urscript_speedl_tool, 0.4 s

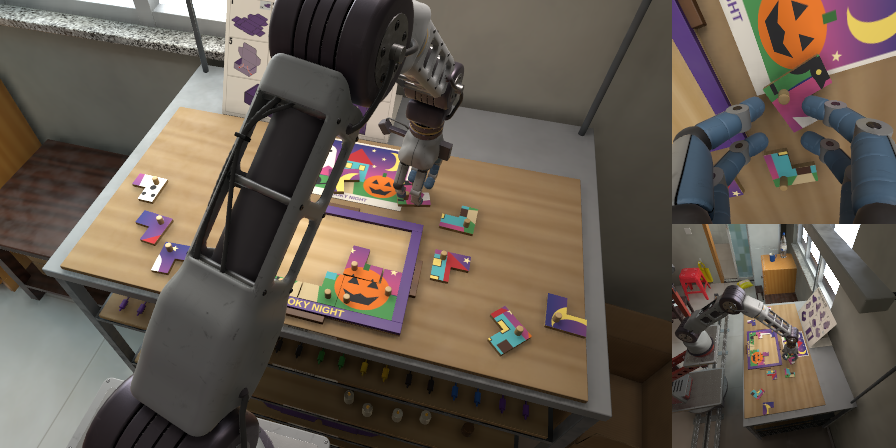R 154 733 682, 0 100 0, 51 0 86, 32, tips 19 -24 147, 18 24 147, -18 24 147, -18 -23 146. Base. Camera 1677, -1 78 63, 100 1 0

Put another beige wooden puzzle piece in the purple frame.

speedl(in_tool([-0.001, 0.000, 0.007, -0.01, -0.01, -0.01]), a=5)
rq_move(191)
set_thumb([0.000, 0.003, 0.000])
set_index([0.000, -0.004, 0.000])
set_middle([0.000, 0.000, 0.000])
set_ring([0.000, 0.000, 0.000])
set_base([0.000, 0.000, 0.000])
